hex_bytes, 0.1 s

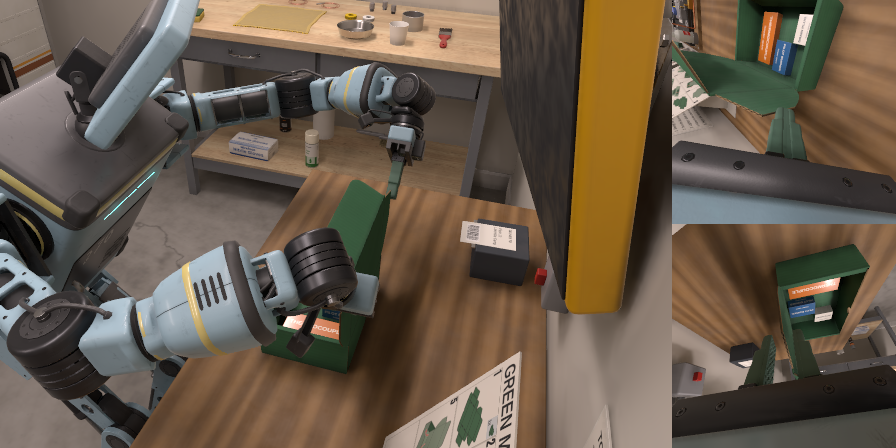R 28 594 597, 16 82 54, -96 1 27, 22. L 128 619 939, -21 71 -67, 21 70 68, 0. Base. Camera 803, 2 60 80, 100 -3 0

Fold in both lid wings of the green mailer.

80080381E800800800CBD800800800800800800FFF800800800
